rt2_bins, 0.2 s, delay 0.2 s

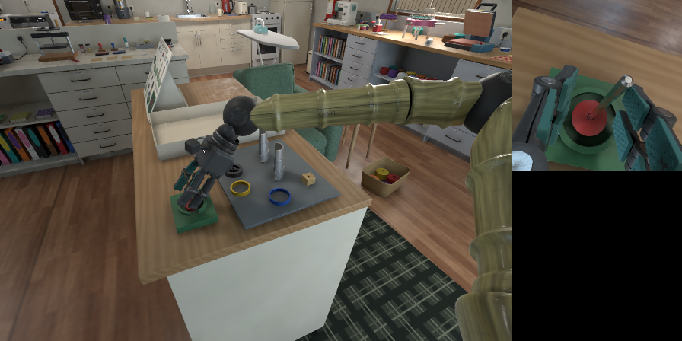R 593 47 66, -11 64 -76, 99 17 0, 48. Camera 111 -18 476, 78 -17 -60, -21 -98 0

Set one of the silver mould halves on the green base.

0 138 98 146 126 126 115 104
